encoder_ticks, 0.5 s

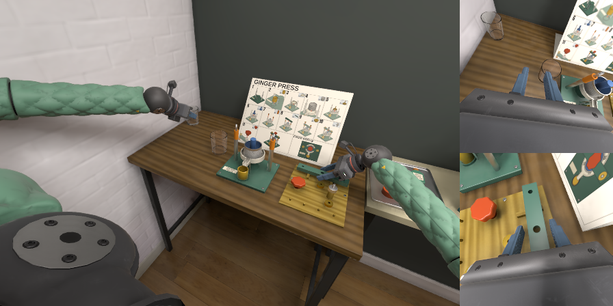R joints 60 9 -62 67 -90 67 -55, 891 210 24, -9 71 -70, 99 14 2, 51. L joints 55 105 -66 118 -129 34 54, 641 731 221, 78 18 -60, 23 -97 0, 31. Torso joints 723. Base. Head 41 35. Camera 128 65 612, 62 53 -58, 65 -76 0
2736,2151,1345,2812,1019,2814,1419,51,2669,3247,1302,3394,580,2438,2662,31,723,0,0,2048,2512,2447

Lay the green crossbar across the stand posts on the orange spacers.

2736,2151,1345,2811,1019,2813,1418,18,2669,3247,1302,3394,580,2438,2661,31,723,0,0,2048,2511,2447
